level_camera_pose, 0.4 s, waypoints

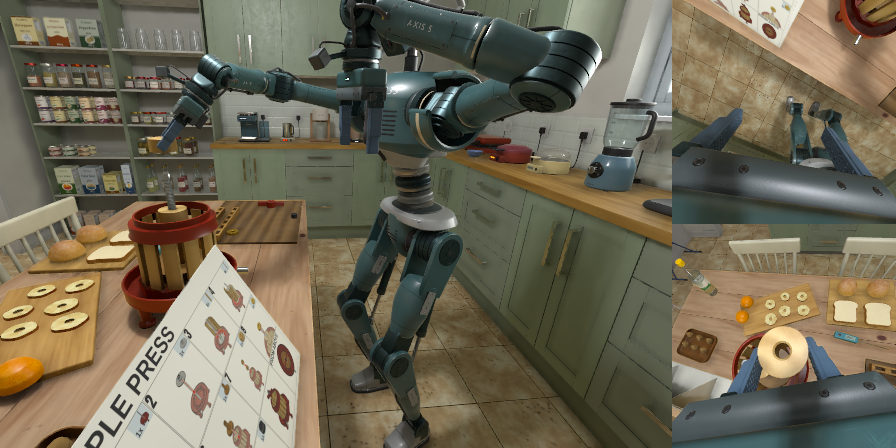R -405 101 781, -57 76 -30, -47 -1 88, 57. L 41 71 617, 0 100 0, -36 0 93, 110. Base. Camera 490, 1 35 93, 100 -2 0
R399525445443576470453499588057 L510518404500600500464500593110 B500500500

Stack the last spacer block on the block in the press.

R399525446443576470453500588047 L510518405500600500464500593110 B496521552
